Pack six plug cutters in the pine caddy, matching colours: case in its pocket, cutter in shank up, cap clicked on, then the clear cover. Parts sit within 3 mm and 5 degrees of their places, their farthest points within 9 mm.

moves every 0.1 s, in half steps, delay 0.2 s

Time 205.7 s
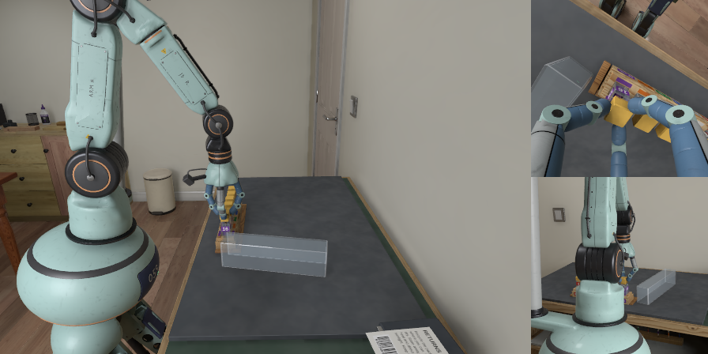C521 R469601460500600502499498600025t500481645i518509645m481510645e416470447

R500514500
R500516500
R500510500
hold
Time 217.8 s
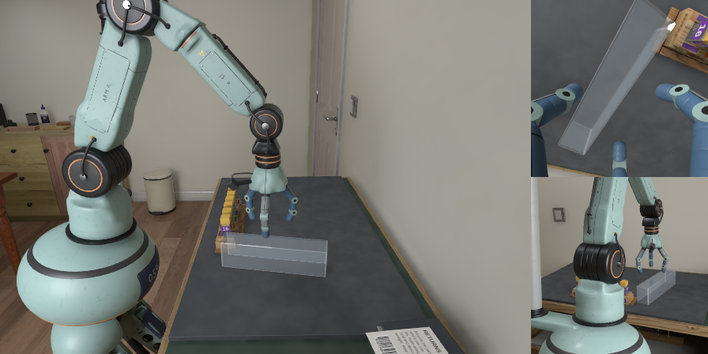C521 R501599440500600501516499599093t500446647i547527647m453527647e437477444

hold
hold
R498512501
R496524501
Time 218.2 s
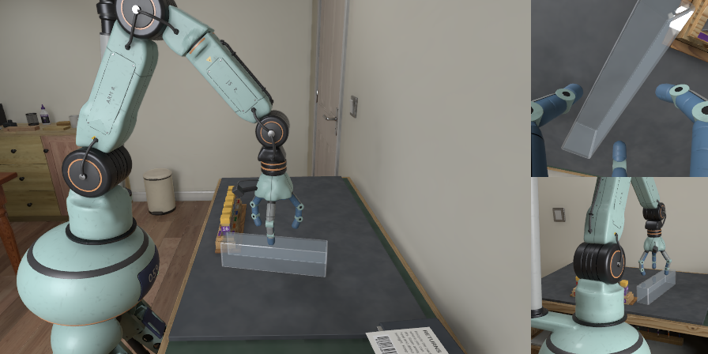C521 R503601439500600500518499598093t500446647i547527647m453527647e440479444

R498534501
R500538500t500506500i496497500m505497500
R500530500t500512500i490494500m510494500
R500514500t500512500m510494500
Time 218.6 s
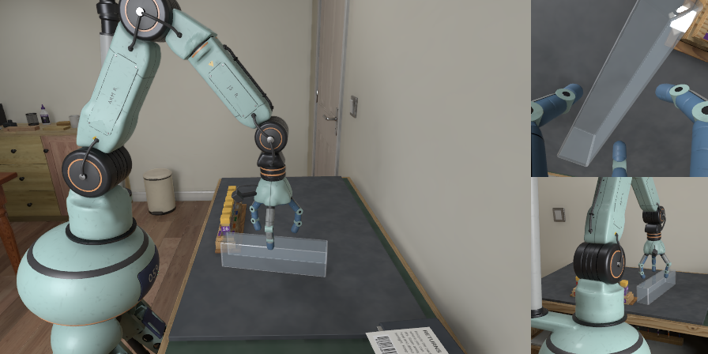C521 R503606439501600500518499598093t500446647i547527647m453527647e442480444

R498506501t500501500i499500500m502499500
Rt500502499i497498499m503498499
Rt500507498i492495498m508495498
Rt500509499i489493498m511493498
